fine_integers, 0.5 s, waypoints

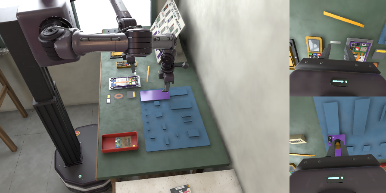R 535 -160 71, 0 0 -100, -15 -99 0, 16. L 404 82 45, 12 -2 -99, -15 -99 0, 45. Base. Camera 209 -1009 947, 16 67 -72, 97 -26 -2
53472,-16000,7101,31311,-2384,7,1639,40382,8247,4518,31184,-2354,1854,4508,0,0,0

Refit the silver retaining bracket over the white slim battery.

53480,-16017,7102,31317,-2385,-4,0,41316,9070,3552,31144,-2398,2138,4508,-16,0,1
